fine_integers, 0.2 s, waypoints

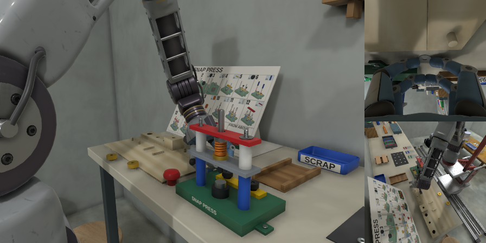R 762 124 833, 1 -61 -80, 100 0 0, 16, tips 19 -17 131, 18 16 131, -18 6 130, -18 -6 130. Camera 325 -316 1104, 57 79 -22, 81 -59 -2
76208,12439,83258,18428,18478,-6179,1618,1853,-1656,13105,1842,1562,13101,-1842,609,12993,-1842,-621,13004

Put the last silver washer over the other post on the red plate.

76209,12439,87258,18433,18489,-6134,188,1854,-1260,12937,1842,1012,12852,-1842,409,12893,-1842,-420,12903
